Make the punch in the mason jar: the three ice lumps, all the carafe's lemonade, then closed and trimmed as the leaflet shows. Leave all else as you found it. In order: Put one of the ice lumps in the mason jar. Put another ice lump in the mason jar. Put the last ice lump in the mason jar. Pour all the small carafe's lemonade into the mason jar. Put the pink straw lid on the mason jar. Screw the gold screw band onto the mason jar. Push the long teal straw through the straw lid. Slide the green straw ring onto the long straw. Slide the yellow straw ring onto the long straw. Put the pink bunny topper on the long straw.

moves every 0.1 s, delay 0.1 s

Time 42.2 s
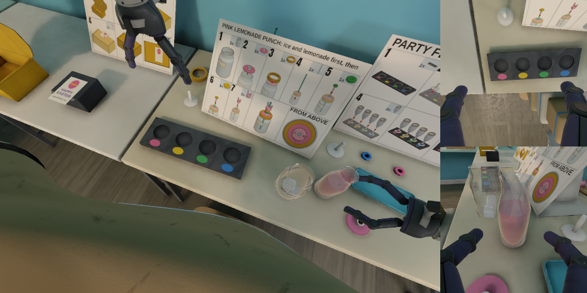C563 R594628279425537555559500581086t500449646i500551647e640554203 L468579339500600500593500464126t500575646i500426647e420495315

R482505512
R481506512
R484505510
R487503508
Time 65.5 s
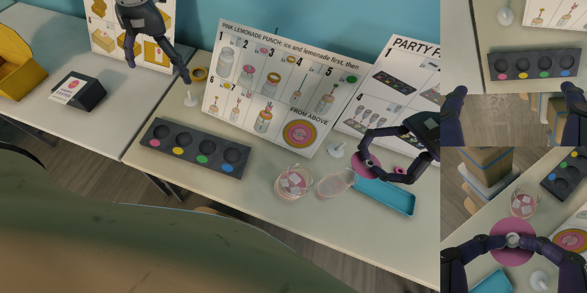C563 R582598290446583484464495593014t500483630i500513631e631522245 L468579339500600500593500464126t500575646i500426647e420495315

R476511515498496496500
R484511506499498498500i500496498
R490509500
R495505498
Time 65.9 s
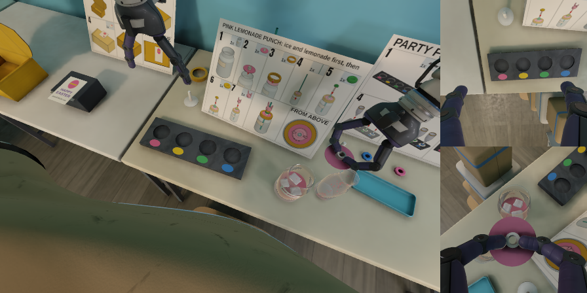C563 R573603295451585478460500592014t500483630i500514631e620524258 L468579338500600500593500464126t500575646i500426647e420495315

R498502498
hold
hold
hold
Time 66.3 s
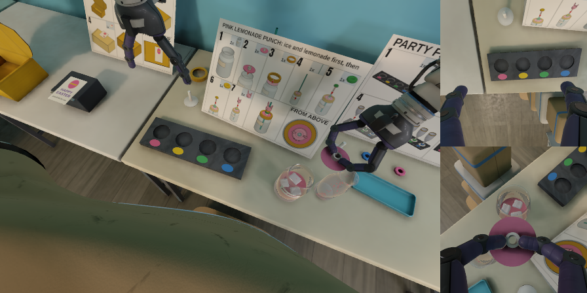C563 R572604295451585479460500592014t500483630i500513631e620525258 L468579338500600500593500464126t500575646i500426647e420495315

hold
hold
R501498498
hold
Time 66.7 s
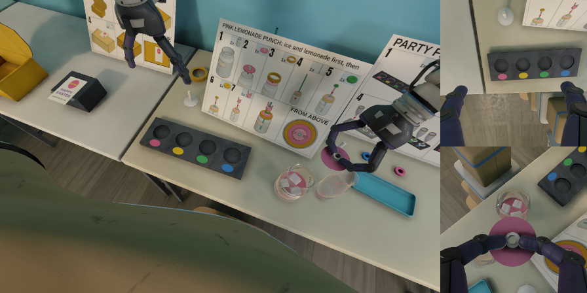C563 R572604295451585479460500592014t500483630i500513631e620525258 L468579338500600500593500464126t500575646i500426647e420495315

R500499498
hold
hold
R496499497
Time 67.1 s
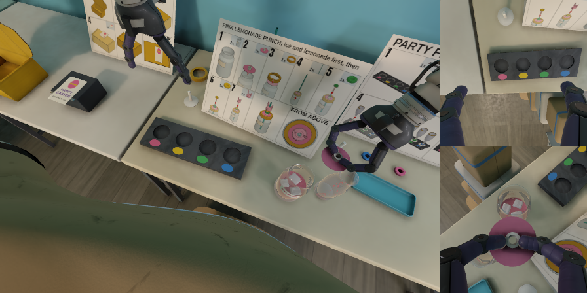C563 R572604295451585479460500592014t500483630i500513631e620525258 L468579338500600500593500464126t500575646i500426647e420495315

R492500495
R484502492
R477504489e500504502
R471506487
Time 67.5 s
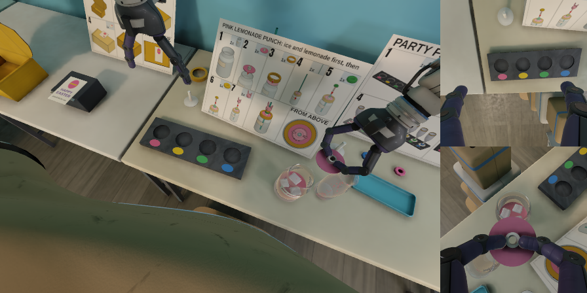C563 R568605293451585479460500592014t500483630i500513631e621526258 L468579338500600500593500464126t500575646i500426647e420495315

R469507486
R474509488
R481510491
R489510494
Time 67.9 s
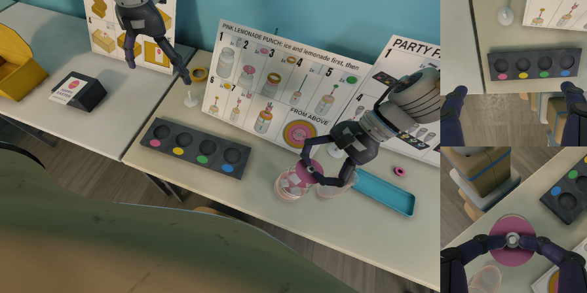C563 R556610288451585479460500592014t500483630i500513631e620530259 L468579339500600500593500464126t500575646i500426647e420495315

R495509496
R499508498
R500505499
R500503499
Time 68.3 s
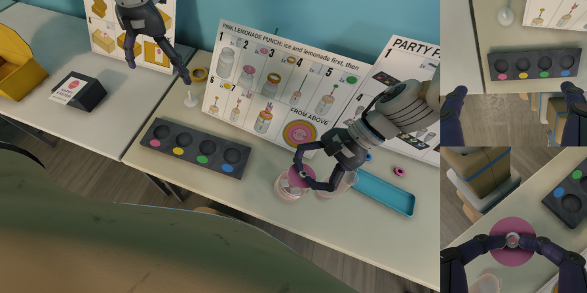C563 R554614287451585479460500592014t500483630i500513631e619533260 L468579339500600500593500464126t500575646i500426647e420495315

R500502498
hold
hold
Ri500497499
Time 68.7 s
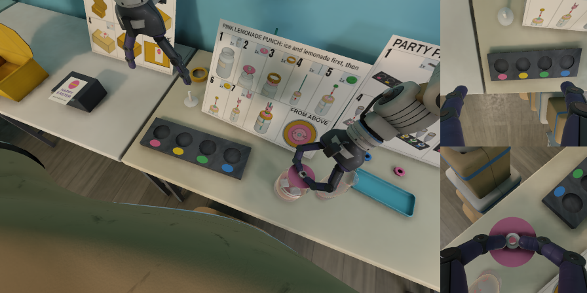C563 R554615287451585479460500592014t500483630i500513630e619534260 L468579339500600500593500464126t500575646i500426647e420495315

R500499499t500501500i500499500
Rt500499500i500501500
R500498498t500497500i500503500
R500496498t500494500i500505500
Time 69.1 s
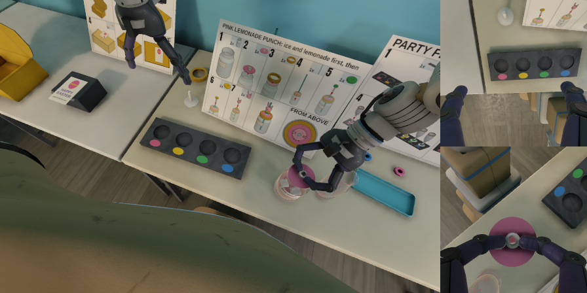C563 R554614287451585479460500592016t500482630i500514631e619534260 L468579339500600500593500464126t500575646i500426647e420495315

R500492499t500492502i500510500
R500483499t500496500i500507500
R500474499t500499500
R500466499
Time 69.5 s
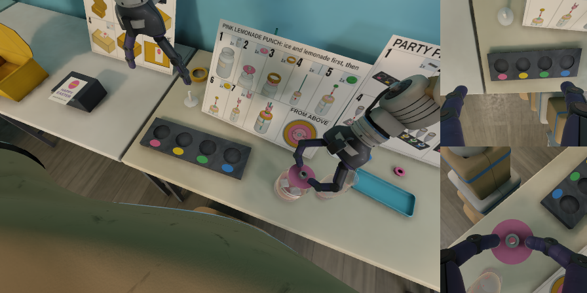C563 R554610287451585479460500592031t500475631i500523631e620532260 L468579338500600500593500464126t500575646i500426647e420495315

R500462498t500501500e500476496
R499465498
R499474499
R500484499
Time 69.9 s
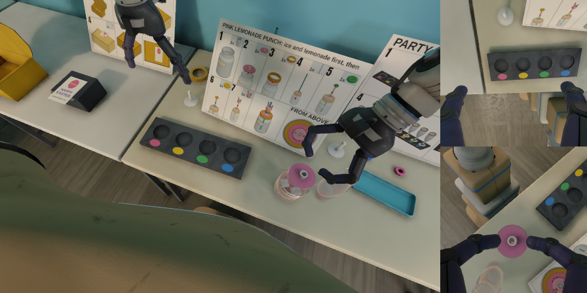C563 R554595287451585479460499592030t500476630i500523631e621523258 L468579338500600500593500464126t500575646i500426647e420495315

hold
hold
hold
hold
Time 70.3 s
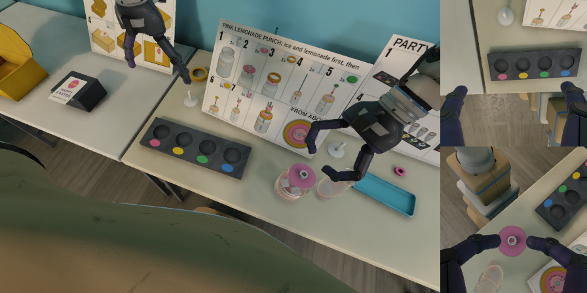C563 R554593287451585479460500592030t500476630i500523631e621521257 L468579339500600500593500464126t500575646i500426647e420495315

hold
B500501495
B499503487
B499505477
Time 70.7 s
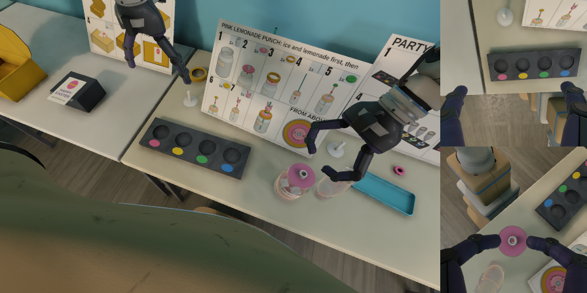C563 R554593287451585479460500592030t500476630i500523631e620521258 L468579338500600500593500464126t500575646i500426647e420495314

B499506468
B498508459
B498510451
B497511443
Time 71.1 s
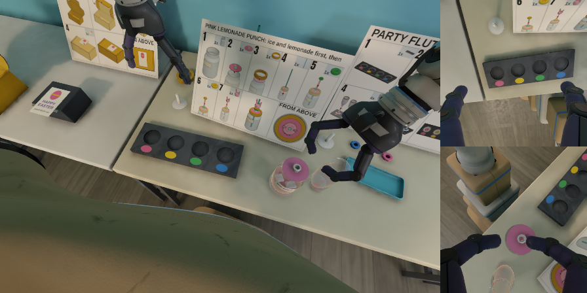C563 R554593287451585479460500592030t500476630i500523631e620521257 L468579338500600500593500464126t500575646i500426647e420495315

B497512436
R500499499 B497514429
B497515426
B497516421
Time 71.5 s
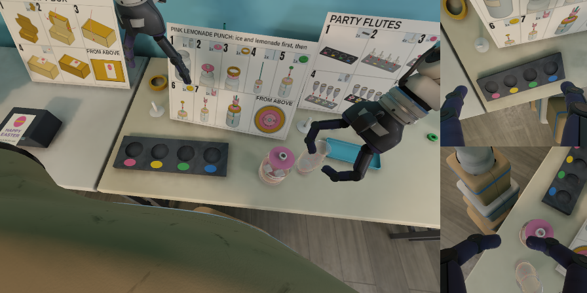C563 R554593287451585479460500592030t500476630i500523631e620521260 L468579339500600500593500464126t500575646i500426647e419495312

B497517418
B497517418
B497517417
B497517416
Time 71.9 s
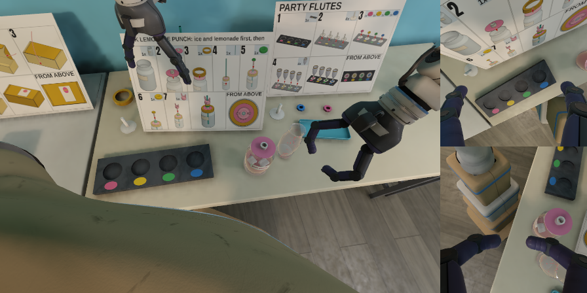C563 R554593287451585479460500592030t500476630i500523631e620521261 L468579339500600500593500464126t500575646i500426647e419495312

B497516419
B497515422
B497515424
B497514430
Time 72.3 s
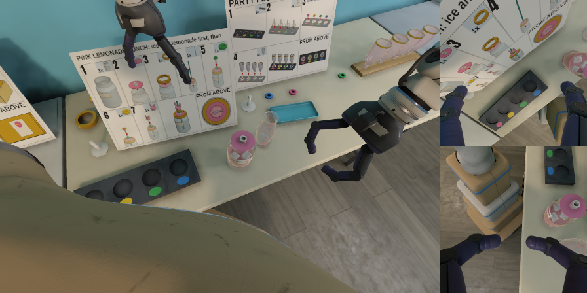C563 R554593287451585479460500592030t500476630i500523631e620521261 L468579339500600500593500464126t500575646i500426647e419495312

B498513438
B498512443
B498510450
B498508459
